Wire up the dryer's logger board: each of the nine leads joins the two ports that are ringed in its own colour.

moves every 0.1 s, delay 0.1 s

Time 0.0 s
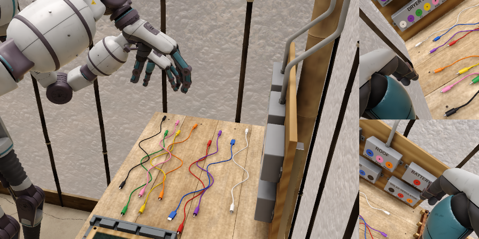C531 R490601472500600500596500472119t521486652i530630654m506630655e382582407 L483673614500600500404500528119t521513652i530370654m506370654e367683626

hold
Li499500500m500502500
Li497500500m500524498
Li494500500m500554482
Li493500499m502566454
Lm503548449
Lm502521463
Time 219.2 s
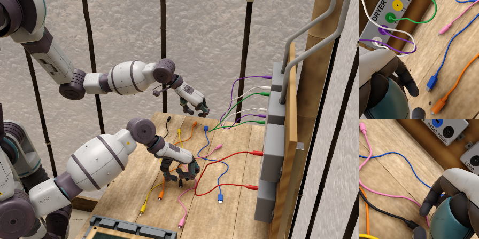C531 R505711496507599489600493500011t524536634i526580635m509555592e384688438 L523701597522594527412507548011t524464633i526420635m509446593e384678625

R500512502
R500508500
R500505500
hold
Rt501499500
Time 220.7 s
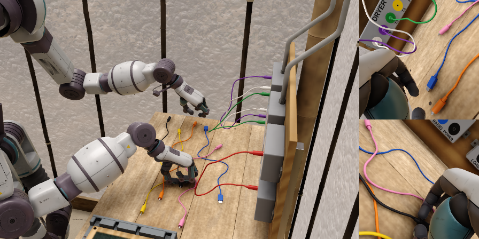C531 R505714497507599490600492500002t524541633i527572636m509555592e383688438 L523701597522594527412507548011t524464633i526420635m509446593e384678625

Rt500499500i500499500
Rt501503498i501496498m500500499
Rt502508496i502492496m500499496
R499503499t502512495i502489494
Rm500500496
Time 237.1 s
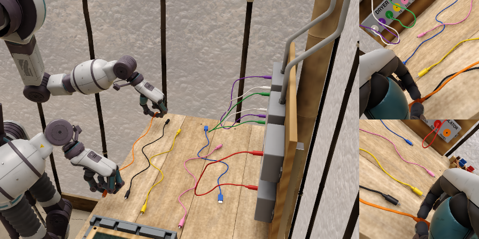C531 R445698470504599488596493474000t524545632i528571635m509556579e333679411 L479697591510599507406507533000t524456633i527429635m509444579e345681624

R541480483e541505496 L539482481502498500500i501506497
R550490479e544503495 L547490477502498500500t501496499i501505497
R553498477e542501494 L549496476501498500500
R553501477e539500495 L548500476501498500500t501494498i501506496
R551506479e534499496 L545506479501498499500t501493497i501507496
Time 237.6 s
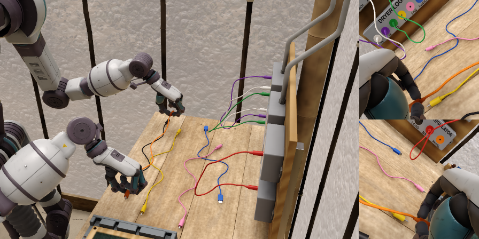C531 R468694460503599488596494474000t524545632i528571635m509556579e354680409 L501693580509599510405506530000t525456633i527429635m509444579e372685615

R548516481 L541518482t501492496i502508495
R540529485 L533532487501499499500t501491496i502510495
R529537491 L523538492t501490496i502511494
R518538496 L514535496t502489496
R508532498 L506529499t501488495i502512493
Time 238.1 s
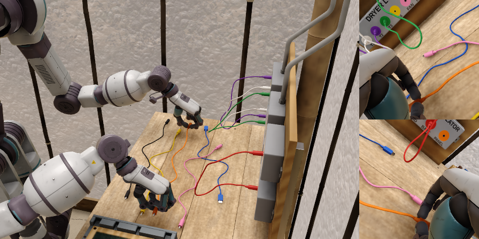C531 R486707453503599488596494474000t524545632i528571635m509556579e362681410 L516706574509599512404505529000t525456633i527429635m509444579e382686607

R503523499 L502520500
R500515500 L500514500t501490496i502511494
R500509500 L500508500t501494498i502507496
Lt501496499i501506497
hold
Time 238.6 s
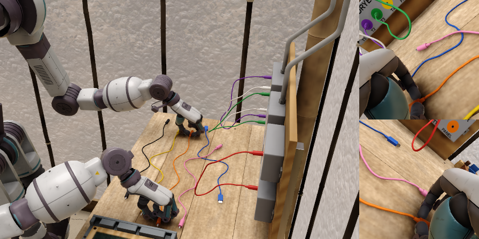C531 R487714453504599488596493474000t524545632i528571635m509556579e360681411 L517712574510599511405506529000t524456633i528429635m509444579e380687606

hold
hold
hold
Rt501505498i501494497 Lt500498499i500503498
Rt500501500i500499500 Lt499500500i500501500
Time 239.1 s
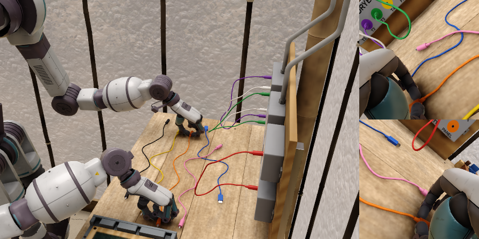C531 R487714453504599488596493474000t524545632i528571635m509556579e360681411 L517712574510599511405507529000t525456633i527429635m509444579e380687606

Rt500499500i500501500 Lt500501500i500499500
hold
Rt500499499i500501499 Lt501501500i500499500
Ri500501500 Lt500502500i500499500
R500500500t500495500i499505500m500500501 Lt500506500i499494500m500500501
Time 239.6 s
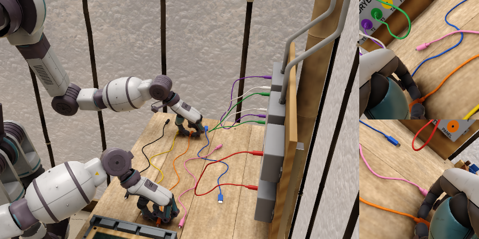C531 R487714453504599488596493474001t523543632i528573635m509556579e360681411 L517712574510599511404506529001t525458633i527427635m509444579e380687606

Rt501491501i499509500m500499506 Lt500509500i499490500m500501506
Rt501493501i499508500m500498509 Lt500509501i499490500m500502509
Rt500497501i499503500m500498509 Lt500507500i500496500m500502509
Rt500500501m500500507 Li500501500m500500507
Rm499501505 Lm500499505
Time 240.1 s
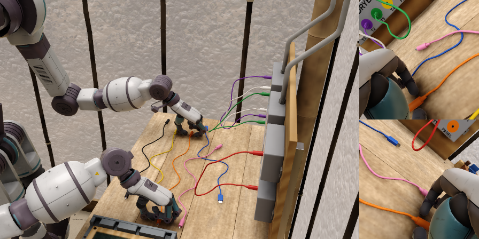C531 R487714453504599488596493474011t524536633i526581635m509553589e360681411 L517712574510599511404506529015t524468633i526418635m509446589e380687606

Lt500501500
Lt500499500m500500502
R500499500m500500501 L500498500t500498500
R500495500e502497496 L500494501
R499487496 L502486504t500497500
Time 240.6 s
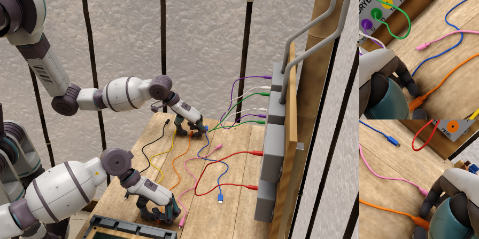C531 R487713453504599488596493474011t524536633i526581635m508554592e360681410 L517712574510599511404506529013t524467633i526419635m509446592e380686606

R498477489 L504477510
R495476485 L504476513
R496479485 L504480514
R497487490 L503487509
hold
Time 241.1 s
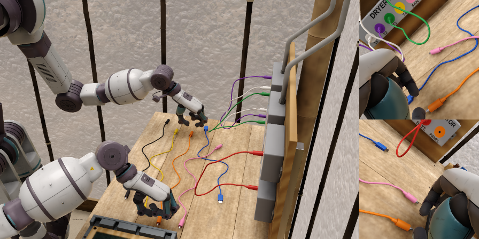C531 R486703447504599488596493474011t524536633i526581635m508554593e360678405 L518702579510599511405507529011t524465633i526419635m509446592e384684610

R500499499
L500500500
hold
R499500501 L499499501
R495498505499500500500 L494498502501500500500
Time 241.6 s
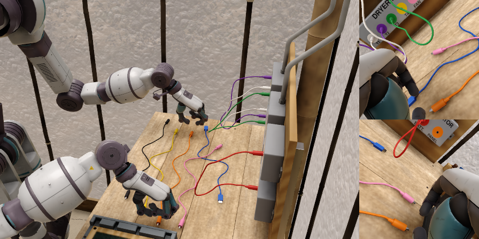C531 R486703447504599488596493474011t524536633i526581635m508554593e360678405 L518701579510599511405506529011t524465633i526419635m509446592e384684610

R489495511497501501500 L486495503502500499500
R479490520495501501500 L474490505503499499500
R472488527494502501500 L466487507504498498500e471504505
R471493528494502502500 L465493507503498499500
R476502523495501502500 L470503505503498499500
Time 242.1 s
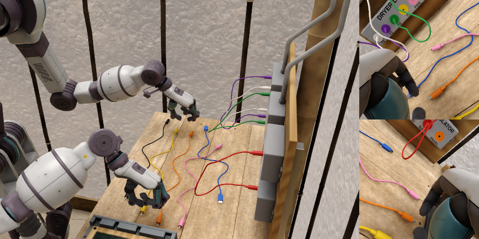C531 R475699456502598481596493473011t524536633i526581635m508554593e359681410 L506697582512598516404507527011t524465633i526419635m509446593e373685613

R486509514496501501500e496503507 L484509503
R495512505498500501500 L494511500
R500509500 L500508499
hold
hold
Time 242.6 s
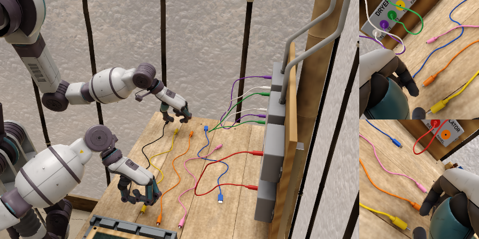C531 R472703460501597478596493473011t524536633i526581635m508554593e357682412 L502701583512598518404507526011t524465633i526419635m509446593e367686613

hold
hold
R502506504 L500506497
R504512508500498500500 L499513493500501500500
R505518512500497500500 L497519489
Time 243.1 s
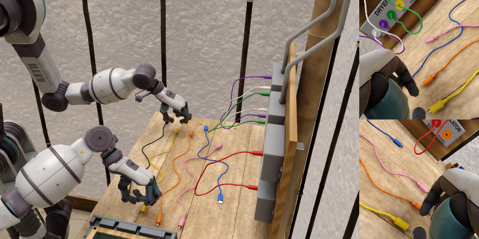C531 R472705461501597478596493474011t524536633i526581635m508554593e357682413 L501703582512598518404507527011t524465633i526419635m509446593e366686612

R505519512501497500500 L496520489500501500500
R504519509501498500500 L497519492
R502517505 L499517496
R501513502500499499500 L500512498
R500509501 L500509499
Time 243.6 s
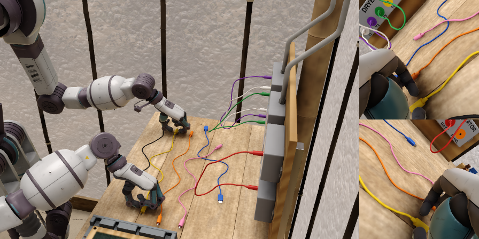C531 R474714465502598478597493477011t524536633i526581635m508554593e357683415 L501712578512598518404507528011t524465633i526419635m509446593e363687610

hold
L499503500
R500503499 Li500501500
Lt501497500i501504499m500500498
Lt501494498i501508497m500501496
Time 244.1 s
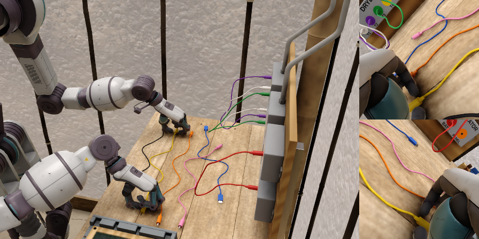C531 R474714465502598479597493477010t524537632i526581635m508554593e356683415 L500713578513598518404507528010t524463632i526420635m509446592e363687610

Rt500502501i500497500 Lt501490497i502511496
Rt500503501i500496501 Lt501490497i501509497m500500496
Ri500496501 Lt501492498i501507498m500500496
Ri501495501 Lt501493498i501507498m500500496
Rt501502500i501495500 Lt501492498i501508498m500500496
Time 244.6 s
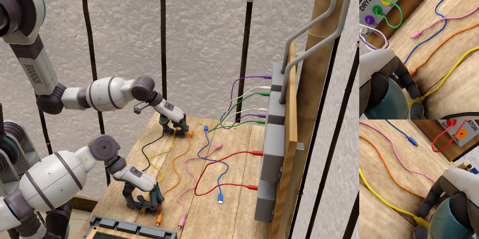C531 R474714465502598479597493477006t524539633i526577635m508554593e356683415 L500713578512598518404507528000t525456631i527428633m509446585e363687610

Rt501503500i501495500 Lt501491497i502509497m500500496
R500503500i500495500 Lt501490497i502509496m500500496
Rt500503500i500496500 Li502510495m500499497
Rt500503501i500496501 Lt501490496m500499498
Rt501500500i500499500
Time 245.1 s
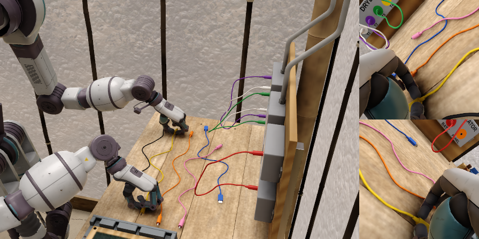C531 R474714465503598479597492477000t524542633i527572635m508554593e356683415 L500713578513598518404507528000t525456632i528429634m509445580e363687610

Rt501504498i501495498m500500497 Lm500499498
Rt502509495i502491495m500499496
Rt502511495i502490495
Rt501511495i502489495m500500496
Rm500500496
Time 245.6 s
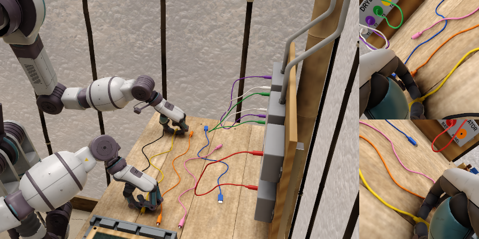C531 R474714465503598479597492477000t524544632i527571634m508554588e356683415 L500713578513598518404507528000t525456632i528429634m509444578e363687610

Rm500500496
R499502500m500500496 L501501500
hold
R500501500495500502500t502510496m501500496 L501500500505500499500
R500500501488501504500 L500499499512499497500
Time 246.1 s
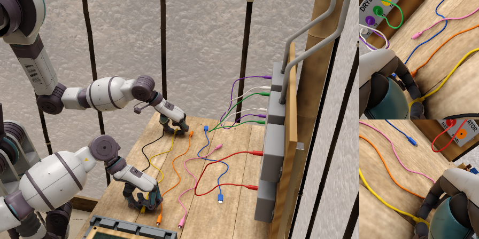C531 R474714465502597477597493477000t524544632i527570634m509554582e357683415 L500713579513597520404507528000t525456632i528429634m509444578e363687609

R500499501482501505500m500501497e525504512 L500499498518499496500
R500499501479501505500 L500499498520499495500t501491497i501510496
R500500501479502505500 L499499499520499494500t501490496i501511495
R500500502479502505500 L499500498520499494500
R500501502479502505500e521505520 L499501498520499494500i502510494
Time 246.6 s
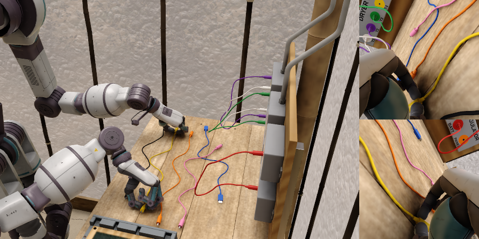C531 R474713464494584447597493477000t524544632i527570635m509555579e369686422 L500711579520585549404507528000t524456632i527429635m509444578e362689604

R501501502479501505500e510509530 L500501498520499494500
R501501502479501505500e500512538 L499502499520499495500
R500502502479502505500e495512542 L499502499520499495500
R499500501483502504500e493510535 L500502499521499494500
R499496500490501503500e492506523 L500503499521499494500
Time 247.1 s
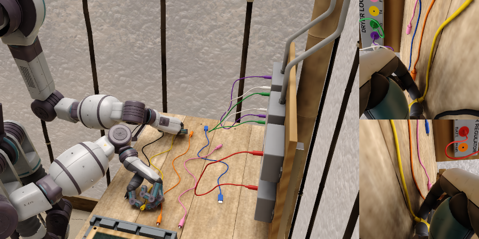C531 R474711464486561422597493476000t524544632i527570635m509555579e370690439 L501710580526561575404507528000t524456632i527429635m509444578e360690599

R500490498500499501500e488505515 L500501499517499496500
R501482498508499498500e486503510 L501494500
R499480498513499497500t502507497i501492496m500501499e486502504 L500489501500500500500
R499479499514499496500t502508497 L501481502492500502500t503491497i502509495
R499486499511499497500t501507497 L500480502487500504500t502495499i501506497
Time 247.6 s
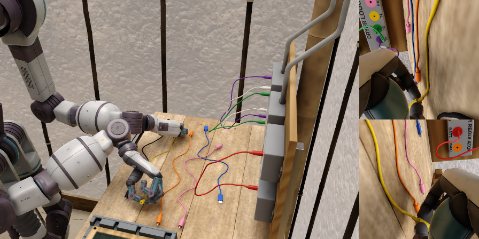C531 R474704464488571430597493477000t524544632i527570635m509556579e365692443 L501706580527552581404507528000t524456632i527429635m509444578e361691598

R500494499t502508497i502491495 L501480501486501504500t502496498i501505497
Rt502509496i502490494 L500486501489501503500t501495498i501506497
R500500500t501506498i501493497 L500494500494500502500t501493497i501507496
Rt501504499i501496498 L500499500t501492496i502508495
Lt501495498i501505497
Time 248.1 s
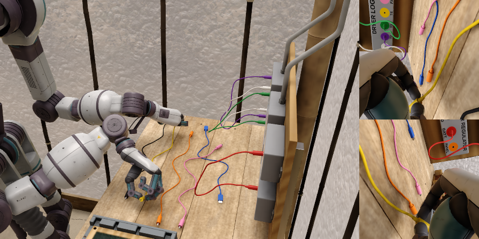C531 R474702464490574434597493477000t524543633i527570635m509556578e363692443 L501700580525565571404507528000t525456633i527429635m509444578e363690598

L500500500500500500500t501496499i501504498
B501500500
Rt501506498i501494497 B508498500
B518496500
Lt501495498i501506498 B525494500
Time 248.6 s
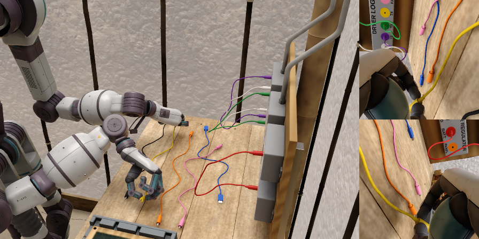C531 R476702463490574433597492477000t524543633i528570635m509556578e366692442 L503700579526565571404507528000t525456633i527429635m509444578e366690598

B519495500
hold
hold
hold
hold
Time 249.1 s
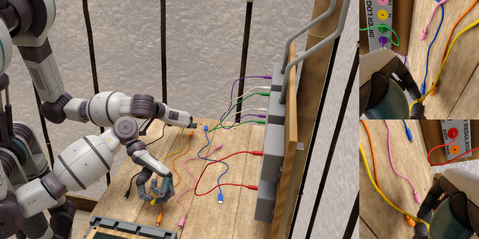C531 R481702462490574434597493477000t524543633i528570635m509556578e371692441 L508700578525565572404507528000t525457633i528429635m509444578e371691596

hold
hold
hold
hold
hold
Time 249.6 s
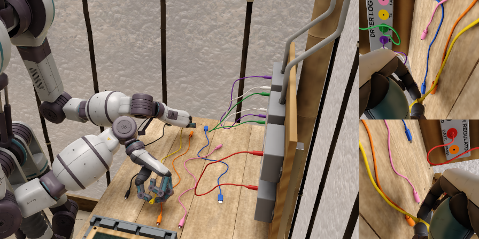C531 R482702462490574434597493477000t524543633i528570635m509556578e371692441 L508700578525565572404507528000t525457633i528429635m509444578e370690596

hold
hold
R501493500 L501493499
R500483501 L500483498
R501468503501499500500 L501468496500501500500
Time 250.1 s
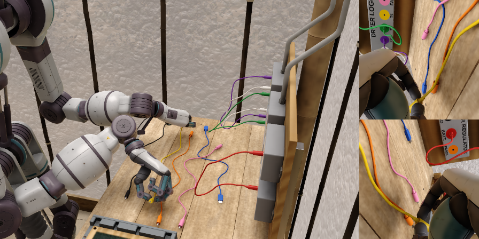C531 R482699462490574434597493477000t524543633i528570635m509556578e372692442 L508698577525565572404507528000t525457633i528429635m509444578e371691596

R503459505501497501500 L502459493500504502500
R507456507503492502500e523497499 L508459487501509504500t501494498i501506497
R510461509504486504500i501493497 L513467483502514506500
R512472509506483505500t501507497i501492496 L516481480503517507500t501492497i501507496
R512483509506482505500t501508496i501491495 L517492480503519507500t501491496i501508495
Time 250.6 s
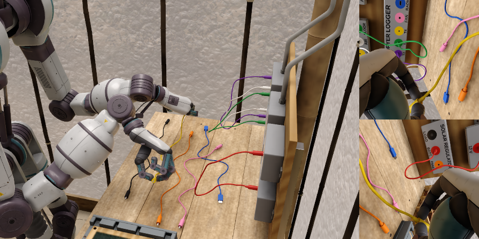C531 R486681466498577437600498494000t524543633i528570635m509556578e382691441 L513681570533565568410499544000t525456633i527429635m509444578e383688599

R512493509507481505500t502510496i502490495 L517502481503519507500t501490495i502509494
R512498508507481504500t502511495i502489494 L518505482502519507500t501489495i502510494
R513501507507481504500t502512494i502488493 L518508481502519508500t501488494i502511493
R513502507507481504500t502512495 L519509482503519508500
R513503507507481505500 L520510482503519509500
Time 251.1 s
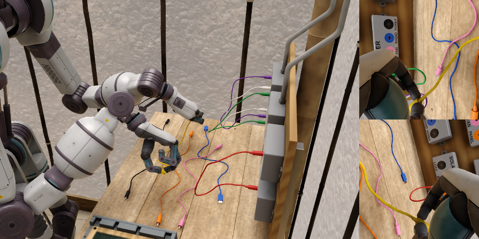C531 R492679470510584447596505526000t524544633i527570635m509556578e384689435 L522683560546566559430486570000t525456633i527429635m509444578e396683608

R513503507508481505500 L520510483503519509500
R513503507508481505500 L521509483503518510500
R513503507508481505500 L521509483504517511500
R513504507507481505500 L522507482505517512500
R514504506507481505500 L522507483506516512500
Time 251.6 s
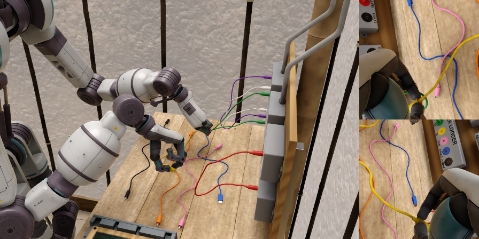C531 R499681475518591461582508557000t524544633i527570635m509556578e389686427 L532687551551570550458469586000t525456633i527429635m509444578e413676611

R514503507508481504500 L523506484506516512500
R514503507508481505500 L523506485507515512500
R514504507508480505500 L523504485507514513500
R518503507508481505500 L523504485508514513500
R522504509508481505500 L525502487508514513500
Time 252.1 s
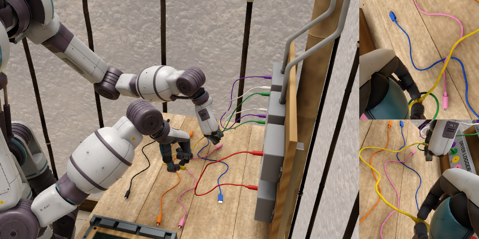C531 R506682479521596479558505581000t524544633i527570635m509556578e397681421 L544690543549574547490452587000t525456633i527429635m509444578e434666606

R529504513507481505500 L526502489508514513500
R538503518507482505500 L531497494507513512500
R547503522506484504500 L535493500507512511500
R553502525505489503500e551484525 L539485510505508508500
R554501525503493502500e549483529 L539482516502504504500
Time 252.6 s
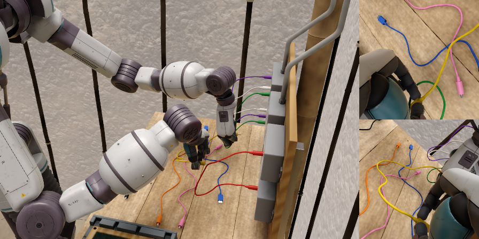C531 R526683489517598494533500594000t524544633i527570635m509556578e419674425 L559688541545576547518441579000t525456633i527429635m509444578e454651596

R552500525e545483530 L537485513
R548499523 L533491504
R537500518500500499500 L524497497
R525500510 L515499496
R512500505 L506499497
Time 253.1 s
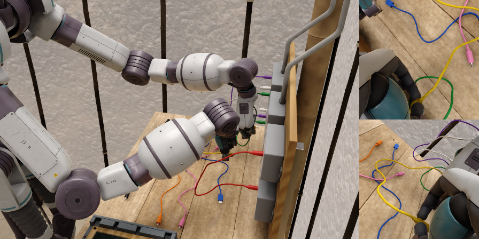C531 R547684499516599496530499596000t524544633i527570635m509556578e437666437 L574684543544577546519442579000t525456633i527429635m509444578e463642590

Lt501491496i502508496
Rt501508497i502491495 Lt500494498i501505498
Rt501505498i501494497
hold
L501501500
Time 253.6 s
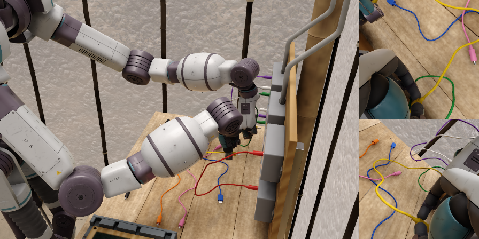C531 R548683499517599496530499595000t524543633i527570636m509556578e437666437 L574684543545577546519442579000t524456633i527429635m509444578e463642589

hold
R501500499
hold
hold
R500501500
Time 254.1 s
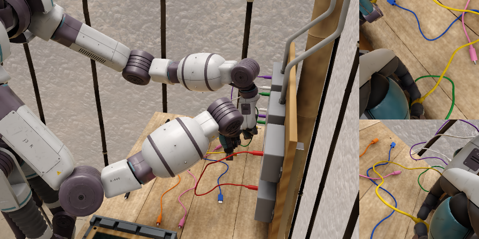C531 R548683499517599496530499595000t524543633i527570636m509556578e437666437 L575684543545577546519442579000t524456633i527429635m509444578e463642589

hold
hold
hold
L504500498501499503500
L507501496502499506500
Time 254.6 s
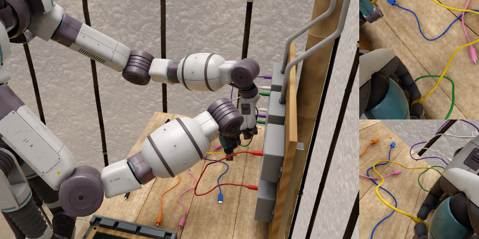C531 R548684499517599496530499595000t524543633i527570636m509556578e437666437 L575684543543577547519441579000t524456633i527429635m509444578e464641588

L508500495t501493497i501506497
R500500499 L506500497501500503500t501494497
L503500499500500501500
L503498500
L502499500t501493497
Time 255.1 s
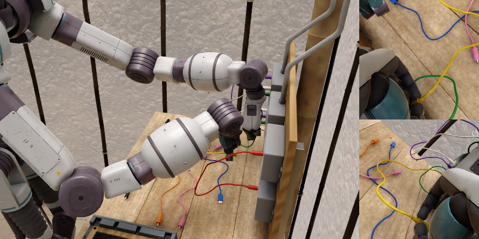C531 R548683499517599496530499595000t524543633i527570636m509556578e437666437 L577684542539578548522441578000t524456633i527429635m509444578e467637584

L502499500t501492497i501508497
L501499499t501494497i501506497
hold
R500500500 L501499499
L502500500
